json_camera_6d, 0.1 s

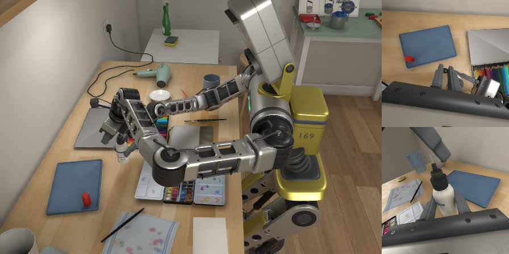R -248 84 1291, -55 72 -44, -82 -34 46, 41. L -286 40 1218, -46 61 65, 32 -57 76, 12. Base. Camera 944, 0 -80 -60
{"right": {"position": [-0.248, 0.084, 1.291], "rotation": [-0.179, -0.608, -0.773, -0.819, -0.344, 0.460], "gripper": 0.041}, "left": {"position": [-0.286, 0.040, 1.218], "rotation": [-0.827, -0.558, -0.065, 0.322, -0.566, 0.759], "gripper": 0.012}, "base": [0.000, 0.000, 0.000]}

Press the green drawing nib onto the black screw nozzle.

{"right": {"position": [-0.247, 0.084, 1.291], "rotation": [-0.179, -0.608, -0.773, -0.818, -0.344, 0.460], "gripper": 0.030}, "left": {"position": [-0.257, 0.008, 1.222], "rotation": [-0.824, -0.564, -0.052, 0.338, -0.564, 0.753], "gripper": 0.007}, "base": [0.000, 0.000, 0.000]}
